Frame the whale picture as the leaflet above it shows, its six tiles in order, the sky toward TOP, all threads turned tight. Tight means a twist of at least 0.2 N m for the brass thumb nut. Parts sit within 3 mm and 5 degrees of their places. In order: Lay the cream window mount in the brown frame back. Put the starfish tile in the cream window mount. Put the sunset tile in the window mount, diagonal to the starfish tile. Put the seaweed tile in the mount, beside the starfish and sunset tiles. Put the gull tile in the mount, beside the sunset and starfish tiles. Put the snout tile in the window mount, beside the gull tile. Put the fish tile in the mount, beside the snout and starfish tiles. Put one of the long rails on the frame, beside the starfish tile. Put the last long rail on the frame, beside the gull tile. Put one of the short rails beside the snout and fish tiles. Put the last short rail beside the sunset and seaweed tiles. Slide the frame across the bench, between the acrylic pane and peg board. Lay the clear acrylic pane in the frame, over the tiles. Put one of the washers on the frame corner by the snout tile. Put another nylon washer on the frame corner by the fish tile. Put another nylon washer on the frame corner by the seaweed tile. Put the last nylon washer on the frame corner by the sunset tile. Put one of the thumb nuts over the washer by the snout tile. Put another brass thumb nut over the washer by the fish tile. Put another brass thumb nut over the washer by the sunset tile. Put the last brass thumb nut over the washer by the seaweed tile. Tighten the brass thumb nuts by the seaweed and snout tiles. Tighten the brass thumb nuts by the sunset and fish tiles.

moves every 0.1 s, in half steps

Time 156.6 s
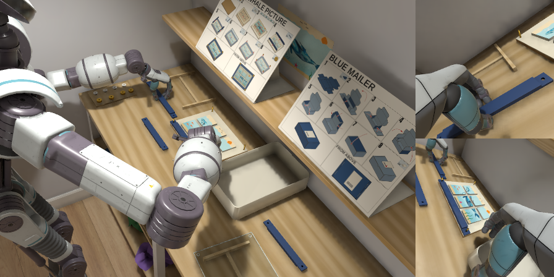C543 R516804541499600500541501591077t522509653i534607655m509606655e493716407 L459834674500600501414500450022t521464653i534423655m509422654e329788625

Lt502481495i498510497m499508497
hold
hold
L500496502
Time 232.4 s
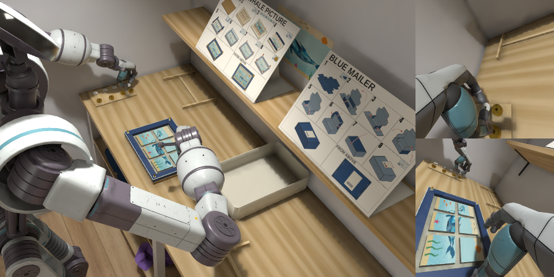C543 R491814564499599516499484599110t522493653i534623655m509623655e519753417 L418828687499600500452500412005t524461634i527427636m509445581e315722615

L576494416
L582492411
L583494409
L583496409
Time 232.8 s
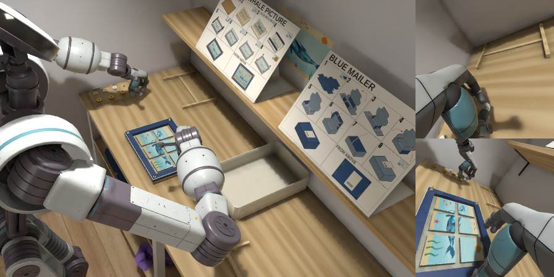C543 R491814564499599516499484599110t522493653i534623655m509623655e519753417 L433827670499600501452500412005t524461634i527427636m509445581e319728615

L583498409
L583496409500500502500e545554496
L585494409e552554495
L583494409e556556492
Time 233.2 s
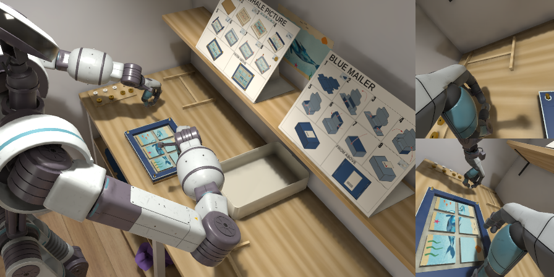C543 R491814564499599516499484599110t522493653i534623655m509623655e519753417 L453826648498600501453500412005t524461634i527427636m509445581e328740613

L580494412
L570496425
L558496437
L542496455
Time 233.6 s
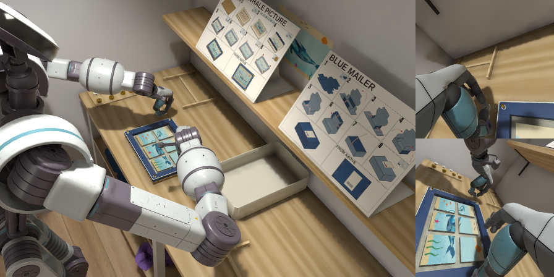C543 R491814564499599516499484599110t522493653i534623655m509623655e519753417 L467825633498600500452500412005t524461634i527427636m509445581e339751611

L527498470
L513500486
L503500494
hold
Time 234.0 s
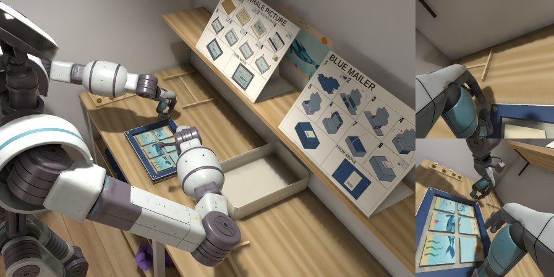C543 R491814564499599516499484599110t522493653i534623655m509623655e519753417 L469825630498600501452500412005t524461634i527427636m509445581e343754610

hold
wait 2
L507502497
L511502494
L516504493
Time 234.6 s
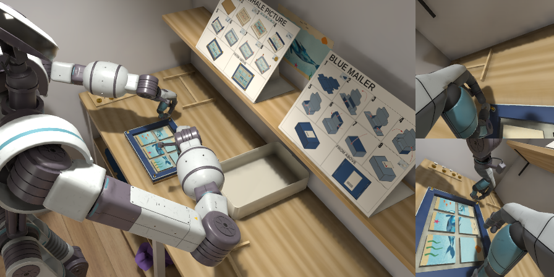C543 R491814564499599516499484599110t522493653i534623655m509623655e519753417 L470825630498600500452499412005t524461634i527427636m509445581e344755609

L513506494
L509510495t501496498
L502508498
L500504500
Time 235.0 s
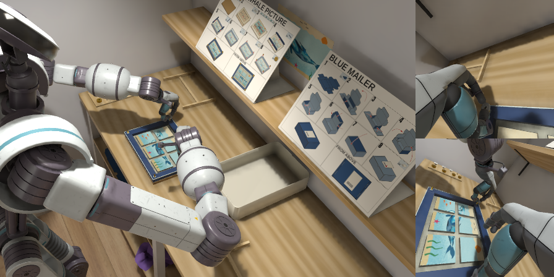C543 R491814564499599516499484599110t522493653i534623655m509623655e519753417 L472827628498600500452499412005t524461634i527427636m509445581e345756608

hold
hold
L500502500
L500504500
L500506500
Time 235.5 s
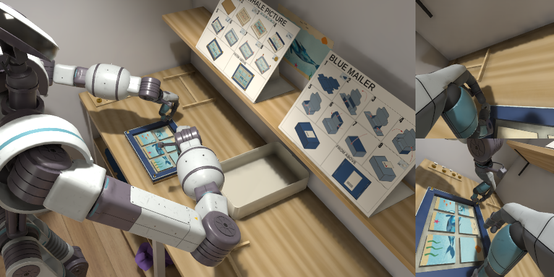C543 R491814564499599516499484599110t522493653i534623655m509623655e519753417 L472827628498600500452499412005t524461633i527427636m509445581e345756608

L500506502
L500506500
L500506500
hold
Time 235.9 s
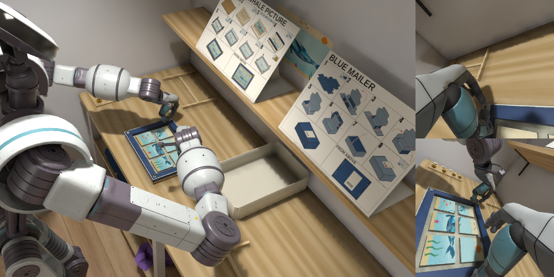C543 R491814564499599516499484599110t522493653i534623655m509623655e519753417 L472829629498600500452499412005t524461633i527427636m509445581e345757608

hold
hold
L500502500
L500506500
L500508498e502496502
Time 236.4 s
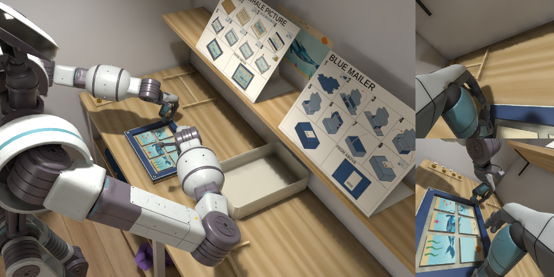C543 R491814564499599516499484599110t522493653i534623655m509623655e519753417 L472829629498600500452500412005t524461633i527427636m509445581e346757608

L500506498t501497499i500503498
L500502500t500499500i500501500
L500502500t500501500i500499500
hold
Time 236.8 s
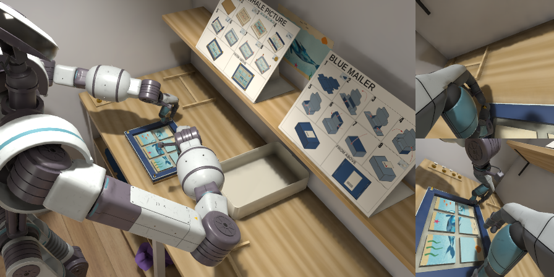C543 R491814564499599516499484599110t522493653i534623655m509623655e519753417 L472830628498600500452499412005t525461634i527426636m509445581e346757608

Lt500502500i500498500
Lt500503500i499495500m500501505
Lt500504500i499494500m500500507
Lt500502500m500501509
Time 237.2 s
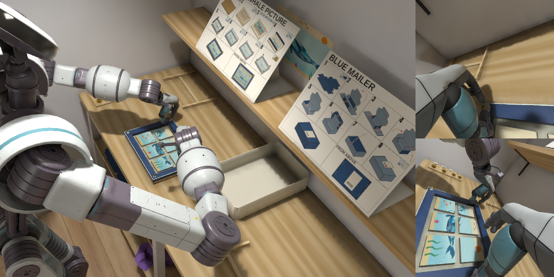C543 R491814564499599516499484599110t522493653i534623655m509623655e519753417 L472830629498600500452499412010t524464633i526422636m509446585e346757608

Lm500500507
Lm500500505
hold
L500492500m500500502
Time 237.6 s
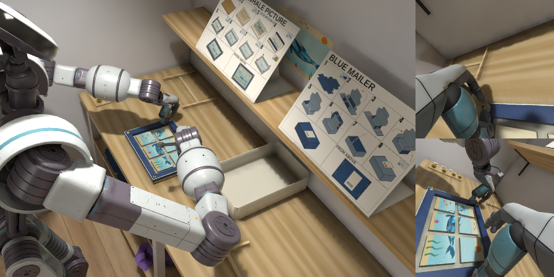C543 R491814564499599516499484599110t522493653i534623655m509623655e519753417 L472830629498600500452499412011t524465634i526420636m509446592e346757608

L500484500
L500468500
L500458500
L500454502
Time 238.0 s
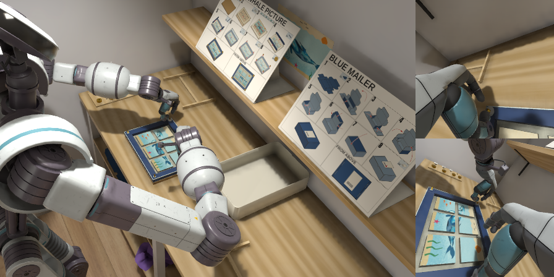C543 R491814564499599516499484599110t522493653i534623655m509623655e519753417 L472824629498600501452500412011t524465634i526420636m509446593e345755609

L498464500
L500480498
L500492500
hold
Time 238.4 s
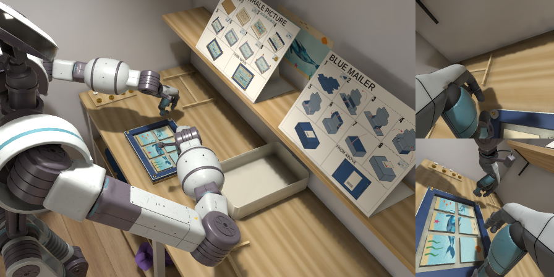C543 R491814564499599516499484599110t522493653i534623655m509623655e519753417 L472819628498600500452500412011t524465634i526420636m509446593e345753610

hold
L486502510500498500500t500501500i500498500
L466504522500496500500t500504500i500496500
L436506540500492500500
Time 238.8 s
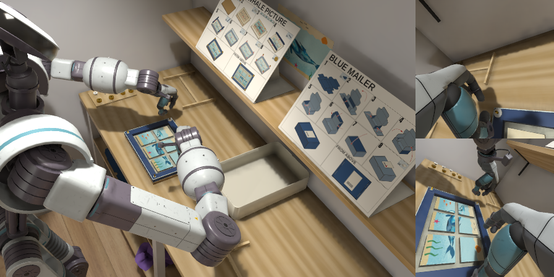C543 R491814564499599516499484599110t522493653i534623655m509623655e519753417 L469819631498600501454500411013t524466633i526418636m509446593e342751611

L414508552500488500500e431448512
L398510561500488500500
L391508566500486500500
L389510568498486500500
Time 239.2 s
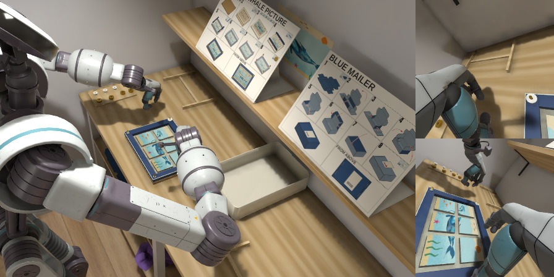C543 R491814564499599516499484599110t522493653i534623655m509623655e519753417 L449821643498600501462500408017t524468633i526416636m509446593e326739613

L391510568498486500500
L391510568500486500500
L389512568500486500500
L391510568500488500500
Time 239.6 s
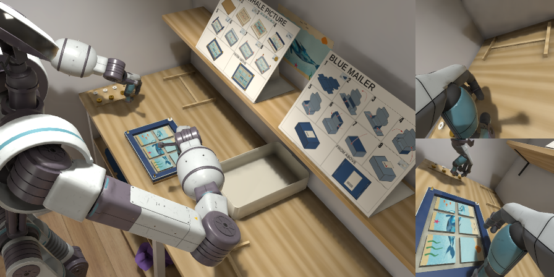C543 R491814564499599516499484599110t522493653i534623655m509623655e519753417 L425823658499600500471500404017t524468633i526416636m509446593e313723614

L391510568500490500500
L391510568500494500500
L391510568
L396510563
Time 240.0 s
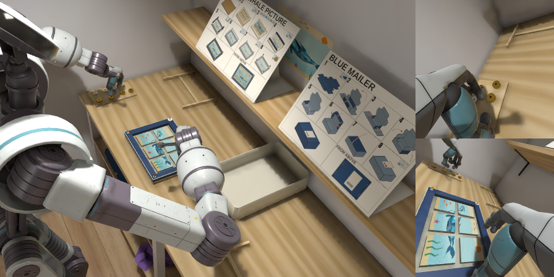C543 R491814564499599516499484599110t522493653i534623655m509623655e519753417 L402825673499600500476500403017t524468633i526416636m509446593e307705614

L405510557
L427508544
L454504531
L477502514
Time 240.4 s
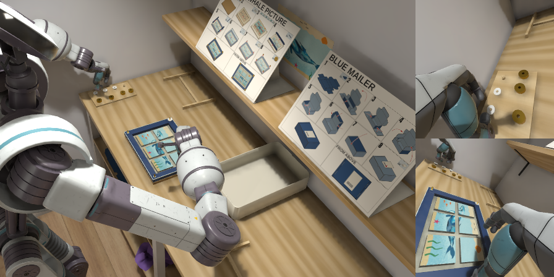C543 R491814564499599516499484599110t522493653i534623655m509623655e519753417 L387827682499600500476499403017t524468633i526416636m509446593e305695614

hold
hold
hold
L500500500
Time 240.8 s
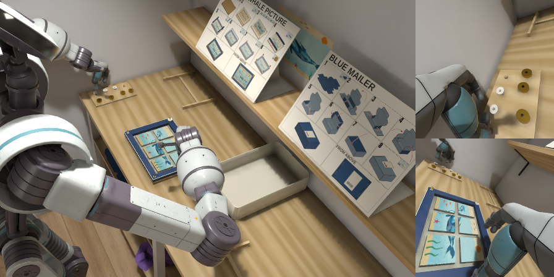C543 R491814564499599516499484599110t522493653i534623655m509623655e519753417 L385827683499600500476500403017t524468633i526416636m509446593e305695614

L500502500
L506510501
L512518502
L511528504
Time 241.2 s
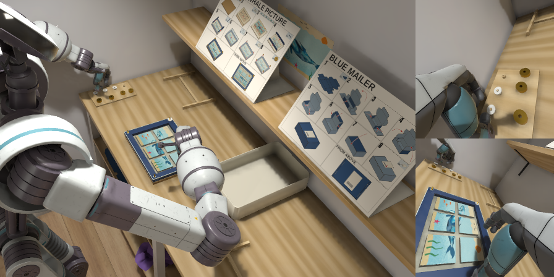C543 R491814564499599516499484599110t522493653i534623655m509623655e519753417 L387829683499600500476499403017t524468633i526416636m509446593e305698614

L508532503
L504528501
L502518500
hold
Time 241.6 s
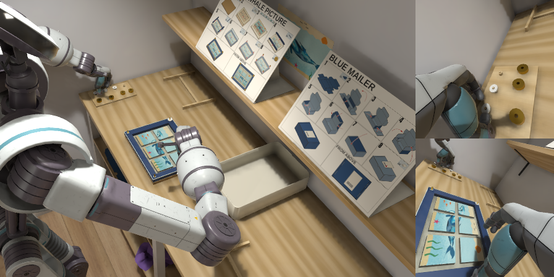C543 R491814564499599516499484599110t522493653i534623655m509623655e519753417 L387834683499600500476499403017t524468633i526416636m509446593e306704614

hold
L500500500
Lt500498500i500502500
Lt500495500i500506500
hold
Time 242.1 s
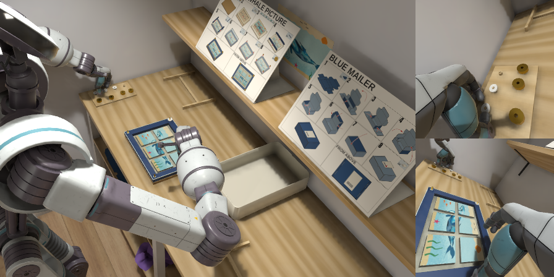C543 R491814564499599516499484599110t522493653i534623655m509623655e519753417 L387834683499600500476500403013t524466634i526419636m509446593e306705614

Li501506500
Lt500498500i501506500
Li501506500
Lt500498500i501506500
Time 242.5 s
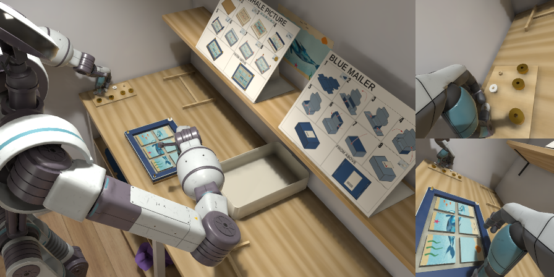C543 R491814564499599516499484599110t522493653i534623655m509623655e519753417 L387834683499600500476500403006t524463634i527426636m509446593e306705614

Lt500497500i501506500
Lt500500499i500501499
Lt500498498i500502498m500500498
Lt500497498i500502498m500501496
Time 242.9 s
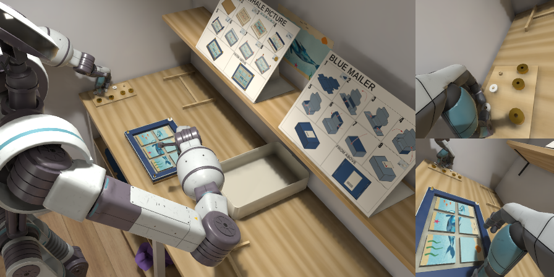C543 R491814564499599516499484599110t522493653i534623655m509623655e519753417 L387834683499600500476500403006t524463633i527428635m509446592e306705614

Lt500495499i500504499
Lm500500496
Lm500500496
Lt501496498m500500496
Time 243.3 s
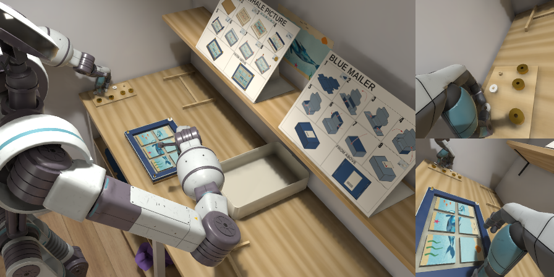C543 R491814564499599516499484599110t522493653i534623655m509623655e519753417 L388834683499600500476500403005t524462634i527428636m509446588e306705614

Lm500500496
L500500500
L500494500m500500497
L500488500
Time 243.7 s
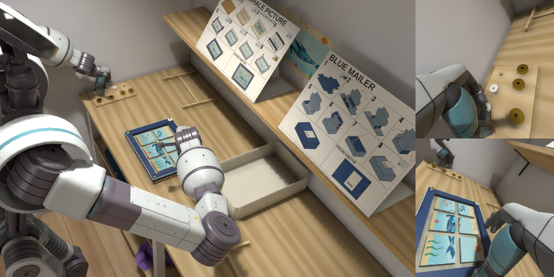C543 R491814564499599516499484599110t522493653i534623655m509623655e519753417 L387833683499600500476500403004t524462633i527428636m509446583e306704614

L500480500m500499498
L500480500
L500482500t501495499i501505498m500498499
L500490500
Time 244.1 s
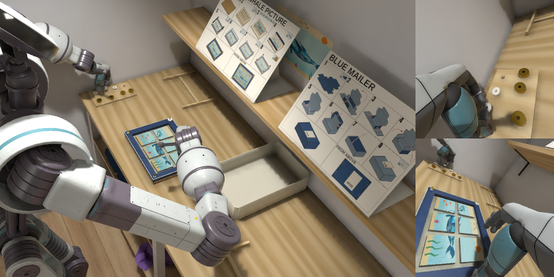C543 R491814564499599516499484599110t522493653i534623655m509623655e519753417 L387830683499600500476500403005t524462633i527429636m509445581e306700614

R500500500
hold
hold
L506498487
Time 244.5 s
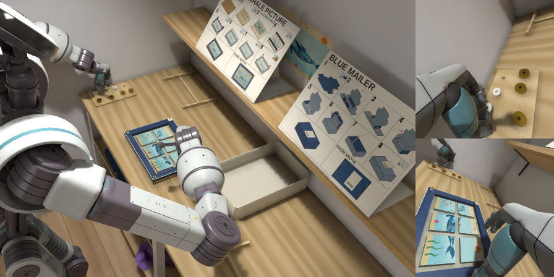C543 R491814564499599516499484599110t522493653i534623655m509623655e519753417 L388829683499600500476500403005t525462634i527429636m509444581e306700614

L516498468
L528496444
L540494424
L551492403500504500500
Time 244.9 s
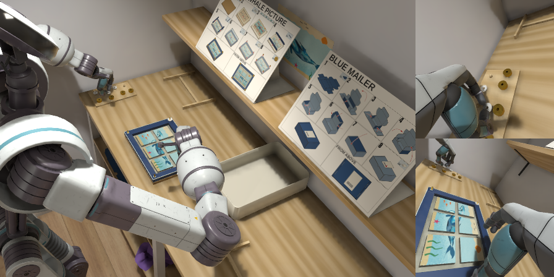C543 R491814564499599516499484599110t522493653i534623655m509623655e519753417 L394828670499600500476500403005t525462634i527429636m509444581e305699614

L558492390500512500500
L561492383500524500500
L563494381500534500500
L563496381498544502500
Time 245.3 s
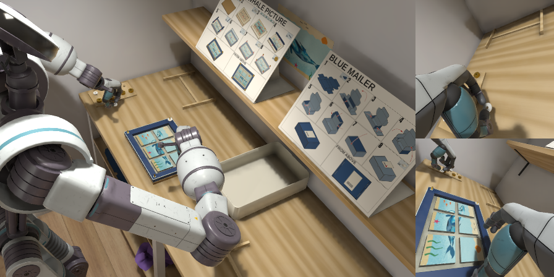C543 R491814564499599516499484599110t522493653i534623655m509623655e519753417 L406827648499600501461501408005t525462634i527429636m509444581e305701614

L561496381498550502500
L561492383498554500500
L561492385498554500500
L554494398498550500500
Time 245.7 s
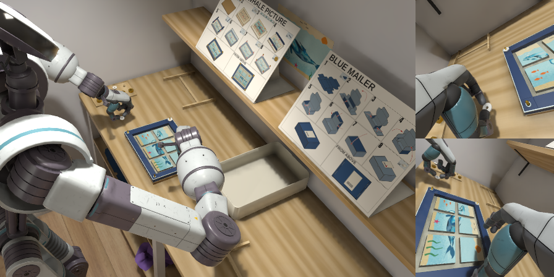C543 R491814564499599516499484599110t522493653i534623655m509623655e519753417 L419825623498600501430499429005t525462634i527429636m509444581e306706614

L548496413498542498500
L533498437498530498500e508518501
L522500457496520499500
L511500482498510500500
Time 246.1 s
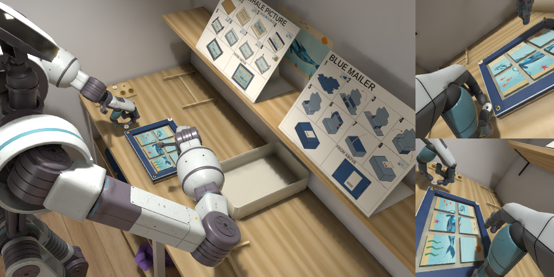C543 R491814564499599516499484599110t522493653i534623655m509623655e519753417 L427825608498600501414499448005t525462634i527429636m509444581e307711614

L503500494
hold
hold
hold
L503500496
